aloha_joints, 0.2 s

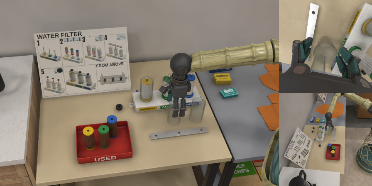R joints 137 71 37 115 100 77 -12, 620 -456 96, -1 0 -100, 75 -66 -1, 83. Torso joints 563. Camera 135 426 1132, 44 -57 -70, -78 -63 2
[2.391, 1.234, 0.637, 2.010, 1.740, 1.346, -0.212, 0.75, 0.563]

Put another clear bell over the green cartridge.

[2.382, 1.234, 0.633, 2.012, 1.731, 1.332, -0.210, 0.75, 0.563]
